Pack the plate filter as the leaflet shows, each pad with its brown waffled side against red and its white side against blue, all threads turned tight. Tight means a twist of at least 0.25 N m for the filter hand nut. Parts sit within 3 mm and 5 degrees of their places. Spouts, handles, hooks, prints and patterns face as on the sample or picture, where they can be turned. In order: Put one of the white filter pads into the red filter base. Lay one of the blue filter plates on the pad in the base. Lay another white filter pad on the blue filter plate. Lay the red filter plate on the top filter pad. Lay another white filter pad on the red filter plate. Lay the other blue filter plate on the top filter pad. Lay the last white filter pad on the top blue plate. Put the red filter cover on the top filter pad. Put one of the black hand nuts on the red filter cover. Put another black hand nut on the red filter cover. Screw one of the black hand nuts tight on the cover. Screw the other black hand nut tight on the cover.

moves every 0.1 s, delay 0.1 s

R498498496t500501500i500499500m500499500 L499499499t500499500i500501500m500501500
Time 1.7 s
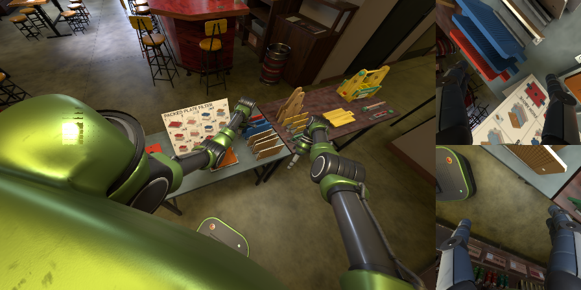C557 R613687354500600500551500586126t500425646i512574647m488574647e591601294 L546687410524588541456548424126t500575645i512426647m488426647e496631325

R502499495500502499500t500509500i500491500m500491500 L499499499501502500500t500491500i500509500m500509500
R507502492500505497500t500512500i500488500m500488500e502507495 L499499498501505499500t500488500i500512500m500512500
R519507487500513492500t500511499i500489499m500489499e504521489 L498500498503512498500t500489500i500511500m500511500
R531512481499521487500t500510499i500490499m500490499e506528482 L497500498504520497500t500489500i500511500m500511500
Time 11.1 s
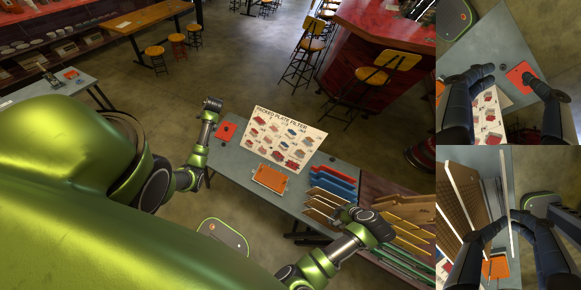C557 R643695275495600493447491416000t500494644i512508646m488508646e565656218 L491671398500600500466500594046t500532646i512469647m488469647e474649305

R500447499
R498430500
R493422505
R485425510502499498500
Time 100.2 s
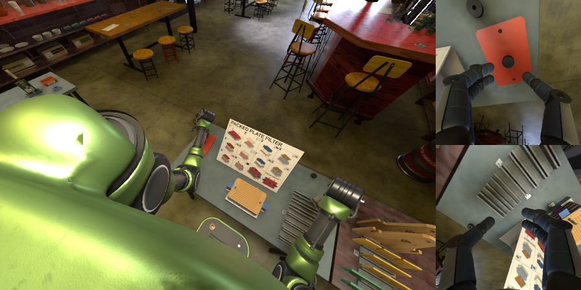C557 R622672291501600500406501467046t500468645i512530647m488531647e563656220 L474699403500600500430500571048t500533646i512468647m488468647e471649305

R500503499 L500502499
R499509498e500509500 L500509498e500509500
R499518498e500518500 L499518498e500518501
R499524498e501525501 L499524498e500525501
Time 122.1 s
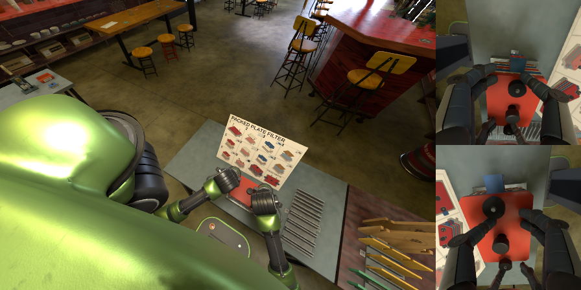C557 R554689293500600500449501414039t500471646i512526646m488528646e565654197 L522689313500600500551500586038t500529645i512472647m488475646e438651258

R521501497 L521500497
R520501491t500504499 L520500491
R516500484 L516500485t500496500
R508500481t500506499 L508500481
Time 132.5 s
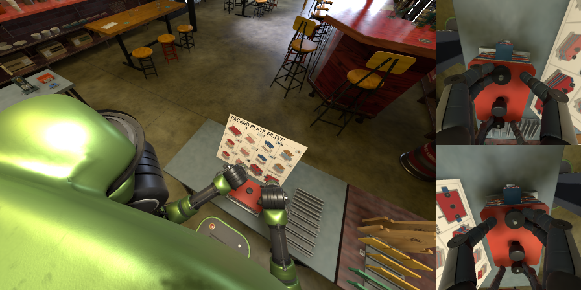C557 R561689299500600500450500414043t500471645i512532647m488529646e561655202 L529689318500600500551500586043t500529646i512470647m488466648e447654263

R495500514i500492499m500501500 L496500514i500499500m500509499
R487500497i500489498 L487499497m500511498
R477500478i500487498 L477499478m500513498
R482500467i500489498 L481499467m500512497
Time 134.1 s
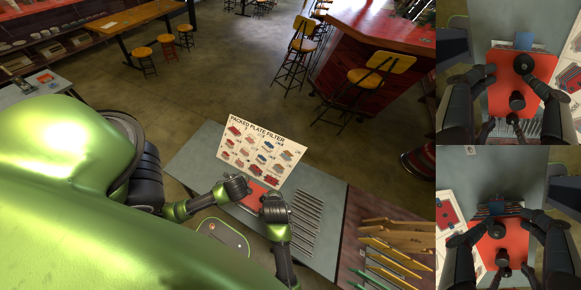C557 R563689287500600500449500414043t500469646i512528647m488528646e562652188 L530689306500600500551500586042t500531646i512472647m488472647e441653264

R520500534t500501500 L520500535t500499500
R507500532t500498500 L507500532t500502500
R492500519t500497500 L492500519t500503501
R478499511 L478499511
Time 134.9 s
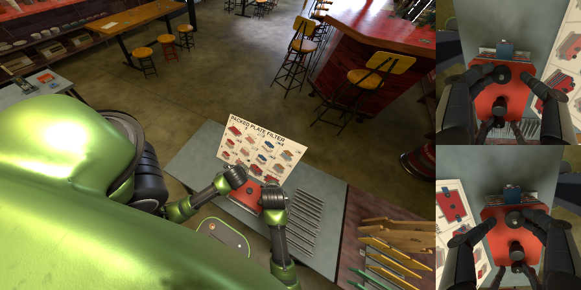C557 R562689298500600500450500414042t500471645i512531647m488529646e561655201 L529689318500600500551500586042t500529646i512471647m488468647e447654263

R502500487501493502500i500496499m500501500 L502500487499481498500i500499501m500505499
R504500489502491503500 L503500490499474497500i500497501
R503500494502491503500i500499500 L503500495499473497500m500501500
R502500499501493502500 L501500500500481498500
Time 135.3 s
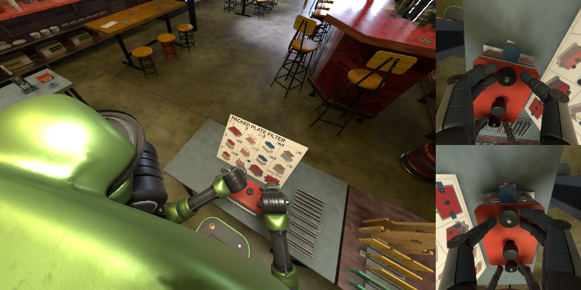C557 R561689295498600501455500411039t500471645i512528646m488527646e561654195 L528689314502600499534500594039t500529646i512473647m488473646e445654262

L500500501500490499500
hold
hold
hold
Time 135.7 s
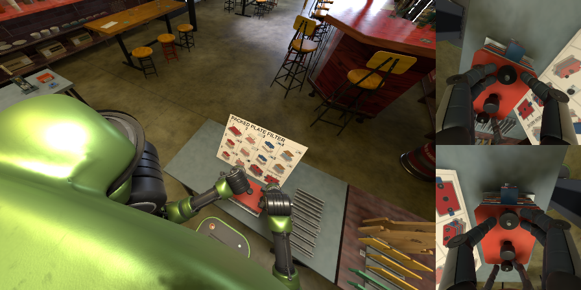C557 R562689295496600501461500408039t500471645i512528646m488527646e561654194 L529689314505600499518500598040t500529646i512472647m488472647e447654264

hold
R499500499501497501500 L499499499500490499500
R499500499501493502500 L499499499500480498500
R500500499501490503500 L499500499500473497500
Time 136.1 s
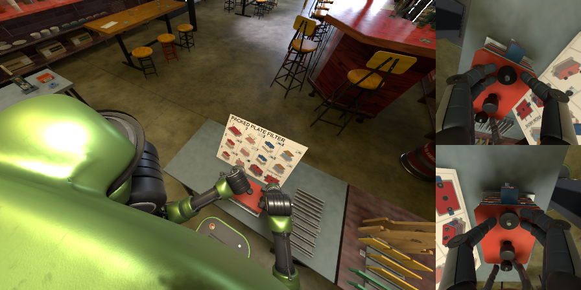C557 R562689295496600502462500407039t500471645i512528646m488528646e561654194 L529689315505600500512500599040t500529646i512472647m488472647e447654264

R500499500502490504500t500503500i500496500m500496500 L499500499500471497500t500495500i500504500m500504500
R500500500502490504500t500504500i500495500 L499500499500471497500i500505500m500505500
R500500500501490503500t500504500m500496500 L499500499501472497500t500495500i500505500m500505500
R500500499501493502500t500504500i500495500m500496500 L499500499501480498500t500495500i500505500m500505500
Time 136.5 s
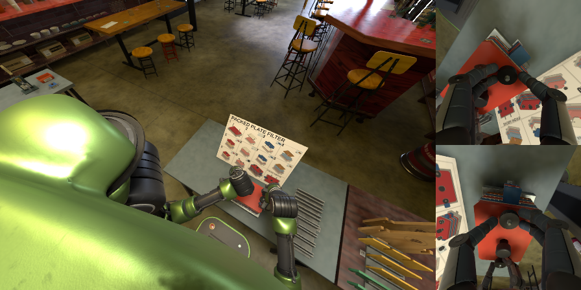C557 R562689295491600503474500403033t500474645i512524646m488524646e559653193 L528689314509600502477500597032t500525646i512476647m488476647e449655265

Rt500504500i500496500m500496500 Lt500495500i500505500m500505500
Rt500504500i500499500m500496500 Lt500495500i500505500m500501500
Rt500499500i500501500m500496500 Lt500494498i500505499m500505499
Rt500506499i500495499m500496499 Lt500482492i500514495m500514495
Rt500518493i500484495m500487495 Lt500472485i500522490m500523490
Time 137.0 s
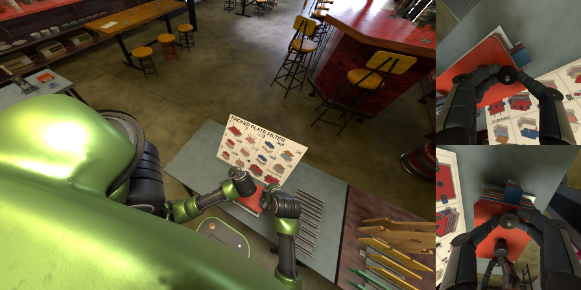C557 R562689295490599503478500402028t500477645i512523647m488521647e558653193 L528689314510599504465500594025t500521646i512479647m488478647e451655266

Rt500523490i500481493m500483493 Lt500470484i500525489m500525489
R499499499500502500500 L500499499500502500500t500470484i500525489m500525489
R500499499500510500500t500523489i500480492m500482493 L500498499500511499500t500471485
R500499499500520500500t500526487i500478491m500479491 L500498499500521499500
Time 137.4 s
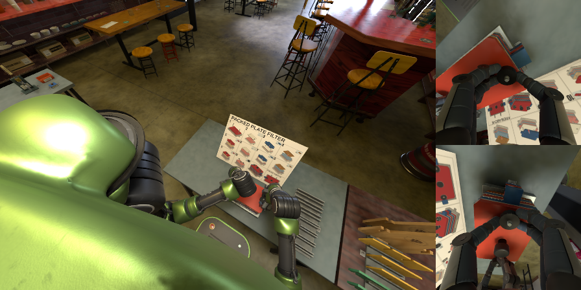C557 R562689295490599503477500403023t500480644i512521646m488520646e558653192 L528689314509599503466500594022t500519644i512480646m488480646e451655266

R500499499500528500500t500528485i500476490m500477490 L500498499500528500500
R499499499500531500500t500528486 L500498499501531500500
R499498499501532500500t500527486 L500498499501532500500
R499498498501533500500 L500498499501533499500
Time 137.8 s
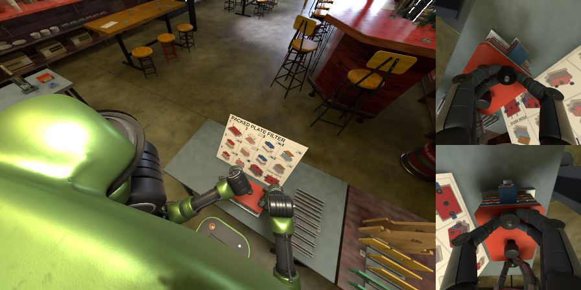C557 R562689295491599505448499415022t500481644i512520646m488520646e560653193 L528689314510599500498500600022t500519644i512480646m488480646e447654264

R499498499501533499500 L500498499500533499500
R499499499500533499500 L500498500500532499500
R499499499500532500500 L500498500501532499500
R499498499500531500500 L500498499501531499500
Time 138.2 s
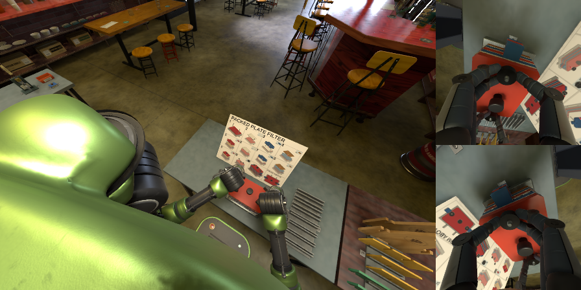C557 R562689295494599508420500441022t500480644i512520646m488520646e562654196 L529689314510599496535501594022t500519644i512480646m488480646e443653260

R499498499500526500500 L500498499501525499500
R499498500500519500500 L500498500500519500500
R499499500500515500500 L500498499500514500500
R499499500500512500500 L500498499500512500500
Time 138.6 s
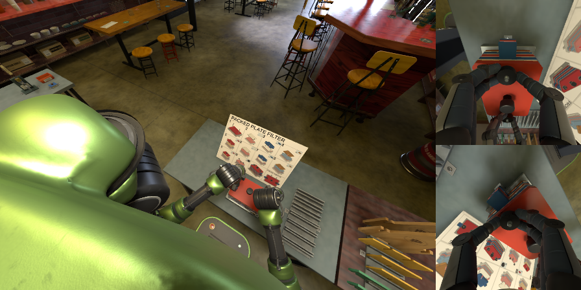C557 R562689295496599510406500465022t500480644i512519646m488520646e562655200 L529689314508599493560500580023t500519644i512480646m488480646e443653258

R499499500500512500500 L499498499500511499500
R499498500500511500500 L499498500500511499500
R499498500501508500500
L499498499501505500500
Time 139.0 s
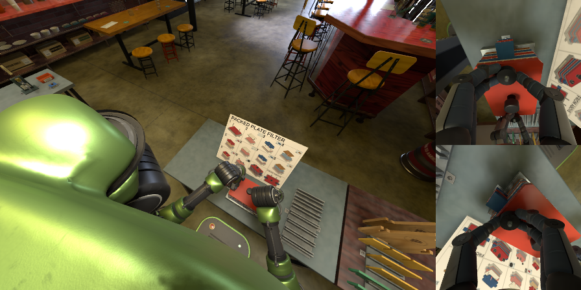C557 R562689294497599510403500477022t500481644i512519646m488520646e562655203 L529689315508599492569500572023t500519644i512480646m488480646e444653257

hold
R499499499500500500500 L499500499500500500500
hold
Rt500527487i500478491m500475489
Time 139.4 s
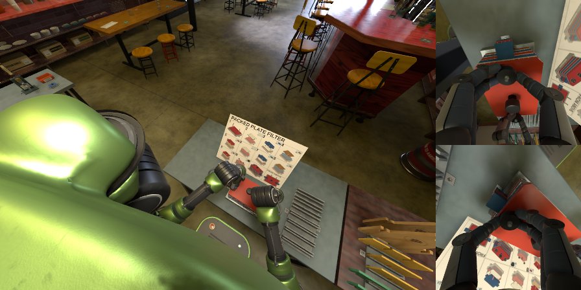C557 R562689294498599511402500478022t500480644i512519646m488520646e562655203 L529690314507599492570500572023t500519644i512480646m488480646e444653257

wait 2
R499499500500500500500t500519491i500484494m500482493 L499499500500500500500t500479491i500519493m500518494
Rt500506498i500495499m500494499 Lt500494498i500506499m500506499
R499499500500499500500t500499500i500501500m500501500 L499499500500499500500t500501500i500499500m500499500
R499499500500498499500t500498500i500502500m500502500 L499499500500498500500t500502500i500498500m500498500
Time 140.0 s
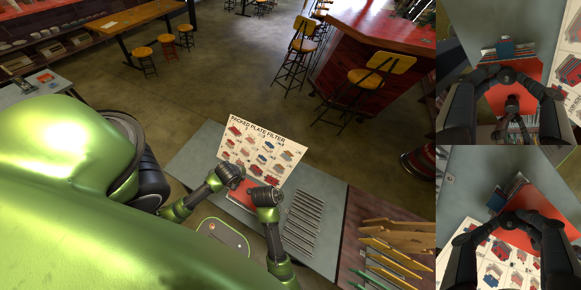C557 R562689295497599510403500477023t500480644i512519646m488521646e562655203 L529690315507599492569501572024t500520644i512479647m488479647e444653257

R500499500500493499500t500498500i500503500m500503500 L499499500500493500500t500503500i500497500m500497500
R499500500500487500500t500497500i500505500m500504500 L499499499500486500500t500504500i500496500m500496500
R499500499500478500500t500495501i500506500m500504500 L499499498500477500500t500504500m500496499
R499501499500471500500m500504500 L499499498500469500500t500504501
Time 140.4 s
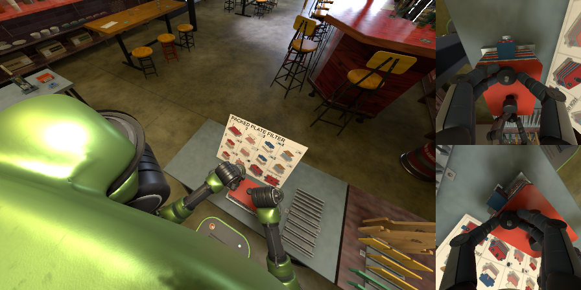C557 R562689295497599510405500470030t500476644i512523646m488524646e562655202 L529689315508599492563501578031t500524645i512476647m488475647e444653257

R499501499500466500500 L499499498501464500500m500499500
R499501500501464500500 L500499499501462500500i500499500
R498501501501463500500t500499500 L500499499501461500500
R498501501501463500500 L500499499500461500500
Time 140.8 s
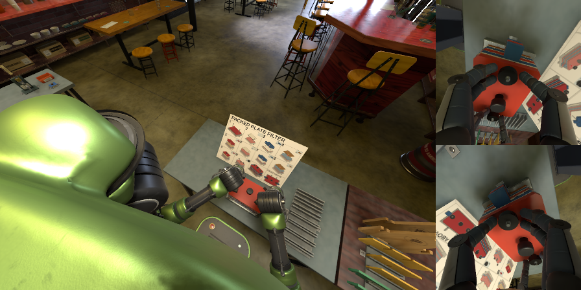C557 R562690295493600508423500436038t500472645i512528646m488528646e562654196 L529689314510599496528501596037t500527646i512474647m488473646e444653261

R499502501500463500500 L499500499500461500500
R499502501500465500500i500500501 L500499499500462500500
R500502500501470500500 L500499499500462500500
R500502500501477500500 L500499499500463500500t500495500i500505500m500504500
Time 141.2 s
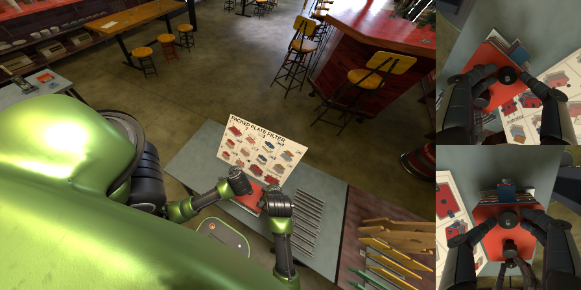C557 R561690295491599504457499410039t500472645i512528646m488528646e560653193 L528689314511599501481501598037t500528646i512473647m488473647e448654265

R500503499501486500500 L500500499500468501500m500505500
R500503499 L500500499500475501500t500494500i500506500m500505500
L500499500500485501500t500494500i500506500m500505500
Ri500499501 Lt500499500i500506500m500505500
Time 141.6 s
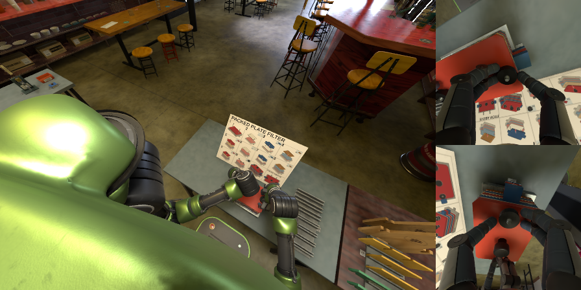C557 R561690296490599503477500403040t500472645i512528646m488528646e559653193 L528689314509599506445500583028t500523646i512478647m488477647e455655268

R500503499500500500500 L500499500500498500500t500493497i500505498m500505498
L500500500t500481492i500514495m500514495
Lt500470485i500523490m500523491
Lt500469483i500524489m500525489
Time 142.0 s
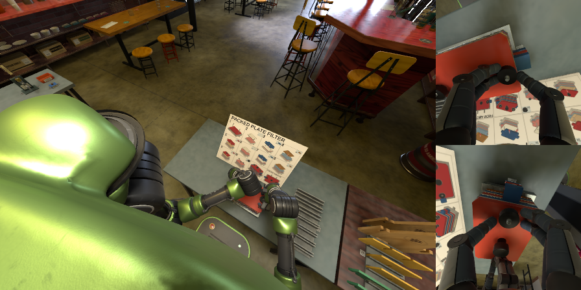C557 R561690296490599503478500402039t500472645i512528646m488528646e559653193 L528689314509599506440500580025t500521645i512480647m488478646e456656269

Ri500499501 Lt500470484i500525489m500526489
L500499500500501500500
L501499500500510500500
L501499500500519500500
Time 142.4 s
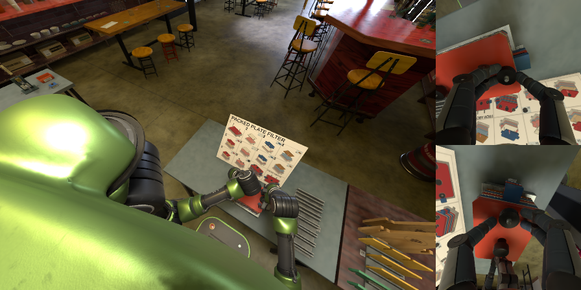C557 R561690296490599502478500402039t500472645i512528647m488528646e559653193 L528689314509599506441500581023t500519644i512480646m488479646e456656268

Ri500499501 L501499500501526500500
L500499500501529500500
R500503499 L500499500501530500500
L500499500500530500500
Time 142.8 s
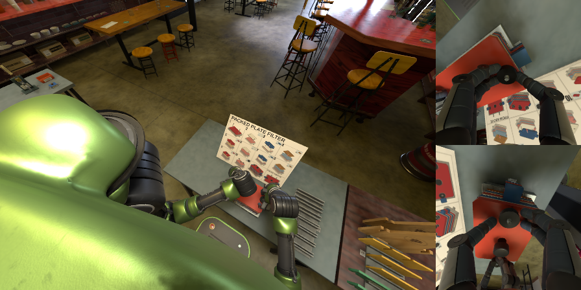C557 R561690296490599502478500402040t500472645i512528647m488528646e559653193 L529689315510599503467500594022t500519644i512480646m488480646e452655267

L499499500500525500500t500471485i500526489m500523490
Ri500498501 L499499499501518500500
L499499499501513500500
L499499499501512500500
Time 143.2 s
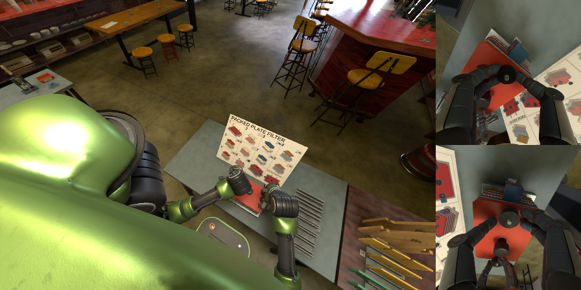C557 R561690296490599502478500402040t500472645i512528647m488528646e559653193 L529689315511599501493500600022t500519644i512479646m488480646e447654264

L499499499500512500500
L499499499500512500500
L499499500500511500500
L499499500500511500500
